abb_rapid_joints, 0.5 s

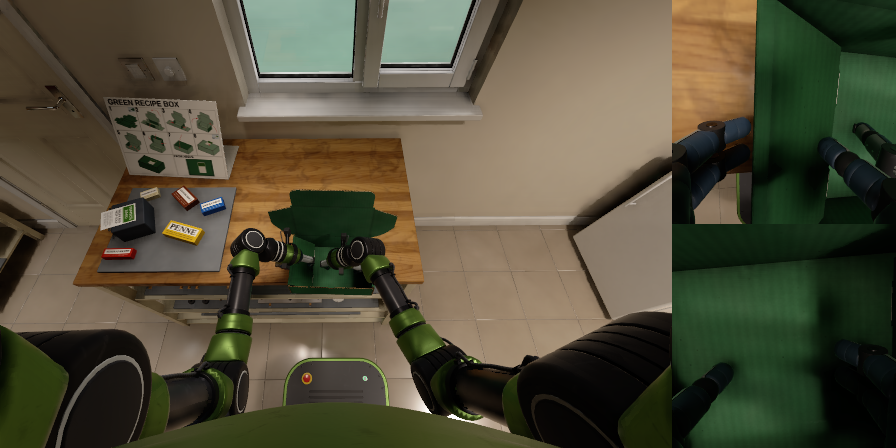R joints -22 0 81 36 -62 97, 465 -20 841, 17 -3 -98, -2 -100 3, 80, tips 0 -49 145, 12 47 147, -12 48 147. L joints 2 -3 88 51 -83 75, 466 124 873, 17 -17 -97, -6 -98 16, 53, tips 0 36 146, 12 -34 147, -12 -34 146. Torso joints 783. Base. Head 0 60. Camera 95 -1 1772, 50 0 -86, 0 -100 0
T_ROB_R: MoveAbsJ [-21.6,0.1,81.3,36.4,-61.5,97.1], vmax, fine, tool0;
T_ROB_R: g_MoveTo 79.7;
T_ROB_R: Set_thumb [0.0,-49.2,145.4];
T_ROB_R: Set_index [11.5,47.2,147.0];
T_ROB_R: Set_middle [-11.5,48.0,146.5];
T_ROB_L: MoveAbsJ [1.8,-3.2,87.6,50.6,-82.8,75.3], vmax, fine, tool0;
T_ROB_L: g_MoveTo 52.8;
T_ROB_L: Set_thumb [0.0,35.7,145.7];
T_ROB_L: Set_index [11.5,-34.1,146.5];
T_ROB_L: Set_middle [-11.5,-34.3,146.4];
Set_torso [782.9];
Set_base [0.0,0.0,0.0];
Set_head [-0.1,59.9];

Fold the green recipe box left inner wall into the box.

T_ROB_R: MoveAbsJ [-22.4,0.7,79.1,34.8,-60.4,97.7], vmax, fine, tool0;
T_ROB_R: g_MoveTo 80.0;
T_ROB_R: Set_thumb [0.0,-51.4,146.3];
T_ROB_R: Set_index [11.5,47.1,146.8];
T_ROB_R: Set_middle [-11.5,43.8,147.4];
T_ROB_L: MoveAbsJ [-1.2,-2.2,85.7,43.3,-79.5,79.1], vmax, fine, tool0;
T_ROB_L: g_MoveTo 45.1;
T_ROB_L: Set_thumb [0.0,34.9,145.9];
T_ROB_L: Set_index [11.5,-26.2,146.6];
T_ROB_L: Set_middle [-11.5,-26.4,146.5];
Set_torso [781.8];
Set_base [0.0,-0.1,0.0];
Set_head [-0.2,59.9];
